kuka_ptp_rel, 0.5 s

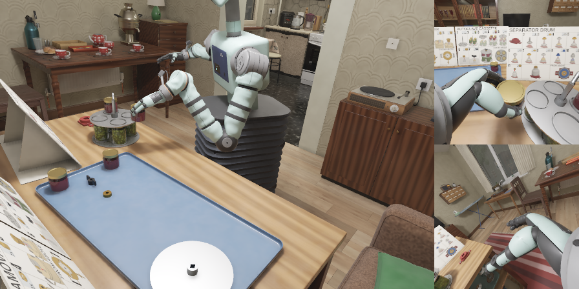R joints -49 28 53 138 108 -39 59, 274 -446 223, 72 63 -29, 63 -77 -11, 81, tips 13 -10 103, 18 89 104, 3 90 105. L joints 25 13 -15 135 31 -116 121, 496 145 166, 49 -49 -72, -71 -70 0, 48, tips 13 -9 105, 18 -67 105, 3 -70 105. Torso joints 193. Base. Camera 617 1276 607, -34 -82 -45, -94 34 8

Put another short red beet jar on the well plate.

R: PTP_REL {A1 -0.02, A2 -0.11, A3 0.00, A4 0.01, A5 0.10, A6 -0.05, A7 -0.14}
L: PTP_REL {A1 12.89, A2 -1.64, A3 -16.32, A4 -11.88, A5 -2.64, A6 -3.83, A7 16.51}
L: GRIP(32.7)
